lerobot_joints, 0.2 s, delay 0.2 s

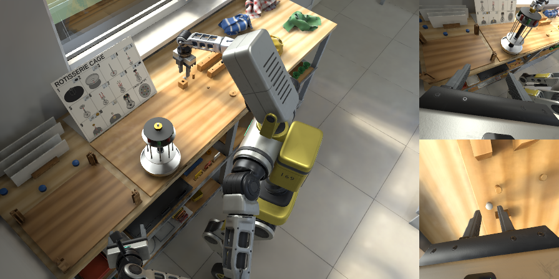R joints 82 39 -97 38 -85 78 -76, 573 -418 60, 0 0 -100, -97 25 0, 36. L joints -45 58 70 103 121 -87 121, 312 460 252, 53 -62 -57, -76 -65 0, 80. Torso joints 413. Base. Camera -11 722 1276, 20 -55 -81, -90 -42 7
{"right_j1.pos": 81.7, "right_j2.pos": 38.8, "right_j3.pos": -96.5, "right_j4.pos": 38.2, "right_j5.pos": -84.8, "right_j6.pos": 77.7, "right_j7.pos": -76.3, "right_grip.pos": 33, "left_j1.pos": -45.4, "left_j2.pos": 58.5, "left_j3.pos": 70.5, "left_j4.pos": 102.6, "left_j5.pos": 121.4, "left_j6.pos": -87.2, "left_j7.pos": 121.1, "left_grip.pos": 73, "t1.pos": 412.6, "forward.pos": 0.0, "left.pos": 0.0, "turn_left.pos": 0.0}

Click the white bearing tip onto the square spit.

{"right_j1.pos": 77.9, "right_j2.pos": 36.0, "right_j3.pos": -96.1, "right_j4.pos": 33.0, "right_j5.pos": -84.3, "right_j6.pos": 74.5, "right_j7.pos": -78.7, "right_grip.pos": 33, "left_j1.pos": -45.4, "left_j2.pos": 58.4, "left_j3.pos": 70.5, "left_j4.pos": 102.6, "left_j5.pos": 121.4, "left_j6.pos": -87.2, "left_j7.pos": 121.1, "left_grip.pos": 73, "t1.pos": 412.7, "forward.pos": 0.0, "left.pos": 0.0, "turn_left.pos": 0.0}
